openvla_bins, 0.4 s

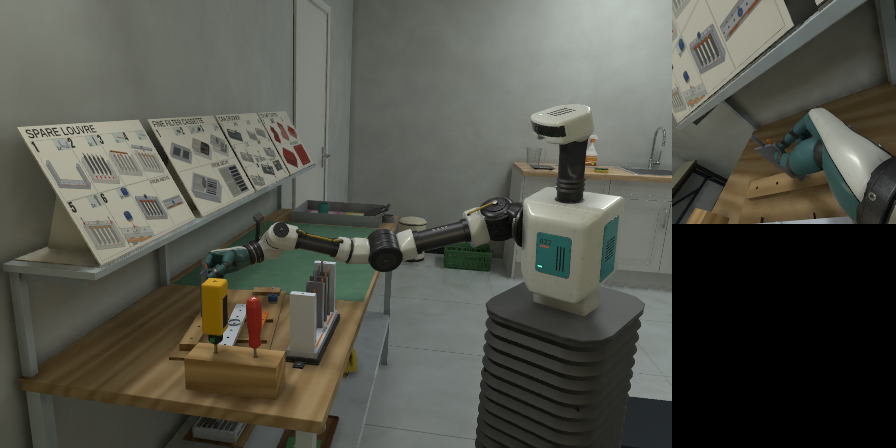R -334 134 1340, -28 51 -81, -96 -9 28, 0, tips 15 39 124, 17 52 125, 6 44 66, -9 40 59, -21 39 53. Base. Camera 580, 2 -97 -23

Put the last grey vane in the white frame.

145 103 118 131 139 127 0 128 128 128 128 128 128 128 128 126 128 129 127 128 129 127 128 128 128
